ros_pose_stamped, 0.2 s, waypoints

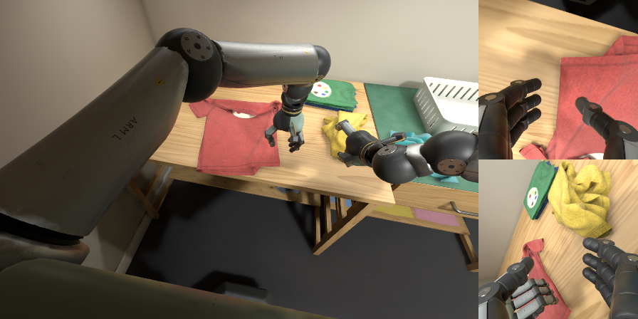R 606 -226 144, 81 9 -57, -45 -54 -71, 65, tips 0 -42 144, 23 41 147, 0 41 146, -23 41 146. L 629 -52 71, 3 1 -100, -13 99 0, 45, tips 0 32 145, 23 -31 147, 0 -31 147, -23 -30 146. Base. Head 10 52. Camera 129 11 599, 60 11 -79, 17 -99 0
right_pose: {position: {x: 0.6060, y: -0.2263, z: 0.1436}, orientation: {x: -0.788, y: 0.408, z: -0.385, w: 0.253}}
right_gripper: {position: 0.0651}
right_thumb: {thumb_x: 0.0000, thumb_y: -0.0421, thumb_z: 0.1445}
right_index: {index_x: 0.0230, index_y: 0.0408, index_z: 0.1466}
right_middle: {middle_x: 0.0000, middle_y: 0.0408, middle_z: 0.1464}
right_ring: {ring_x: -0.0230, ring_y: 0.0408, ring_z: 0.1465}
left_pose: {position: {x: 0.6295, y: -0.0521, z: 0.0708}, orientation: {x: -0.066, y: 0.998, z: 0.002, w: 0.017}}
left_gripper: {position: 0.0452}
left_thumb: {thumb_x: 0.0000, thumb_y: 0.0322, thumb_z: 0.1446}
left_index: {index_x: 0.0230, index_y: -0.0307, index_z: 0.1467}
left_middle: {middle_x: 0.0000, middle_y: -0.0307, middle_z: 0.1466}
left_ring: {ring_x: -0.0230, ring_y: -0.0304, ring_z: 0.1465}
base: {forward: 0.0000, left: 0.0000, turn_left: 0.000}
head: {pan: 0.173, tilt: 0.906}

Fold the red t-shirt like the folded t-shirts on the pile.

right_pose: {position: {x: 0.5818, y: -0.2173, z: 0.1320}, orientation: {x: -0.847, y: 0.261, z: -0.423, w: 0.187}}
right_gripper: {position: 0.0671}
right_thumb: {thumb_x: 0.0000, thumb_y: -0.0425, thumb_z: 0.1445}
right_index: {index_x: 0.0230, index_y: 0.0418, index_z: 0.1466}
right_middle: {middle_x: 0.0000, middle_y: 0.0413, middle_z: 0.1464}
right_ring: {ring_x: -0.0230, ring_y: 0.0413, ring_z: 0.1465}
left_pose: {position: {x: 0.6257, y: -0.0557, z: 0.0506}, orientation: {x: -0.062, y: 0.998, z: 0.002, w: 0.012}}
left_gripper: {position: 0.0442}
left_thumb: {thumb_x: 0.0000, thumb_y: 0.0325, thumb_z: 0.1446}
left_index: {index_x: 0.0230, index_y: -0.0310, index_z: 0.1467}
left_middle: {middle_x: 0.0000, middle_y: -0.0302, middle_z: 0.1466}
left_ring: {ring_x: -0.0230, ring_y: -0.0306, ring_z: 0.1465}
base: {forward: -0.0001, left: 0.0001, turn_left: -0.001}
